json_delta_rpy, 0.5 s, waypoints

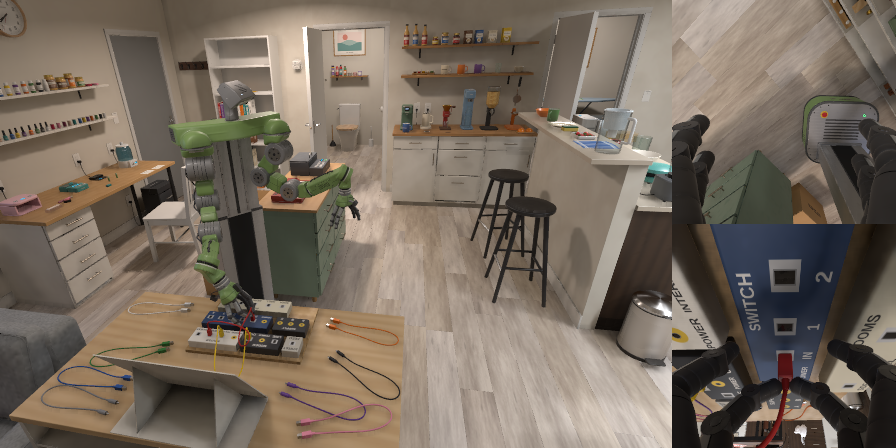R 565 -272 855, 37 35 -86, -69 73 0, 78, tips 18 -47 147, 18 47 147, -18 13 145, -18 -10 143. L 362 386 982, 0 0 -100, 0 -100 0, 126, tips 18 74 147, 18 -74 147, -18 -74 147, -18 74 147. Base. Camera 1707 -677 1775, -73 54 -43, 61 79 -4

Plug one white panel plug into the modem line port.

{"right": {"position": {"x": -1.3, "y": -0.1, "z": -1.8}, "rotation": {"roll": 0.4, "pitch": -0.3, "yaw": 0.0}, "grip": 1.00, "thumb": {"thumb_x": 0.0, "thumb_y": -27.9, "thumb_z": -1.7}, "index": {"index_x": 0.0, "index_y": 27.0, "index_z": -1.5}, "middle": {"middle_x": 0.0, "middle_y": 6.3, "middle_z": 1.9}, "ring": {"ring_x": 0.0, "ring_y": -8.6, "ring_z": 3.5}}, "left": {"position": {"x": 0.1, "y": -0.6, "z": 0.5}}}
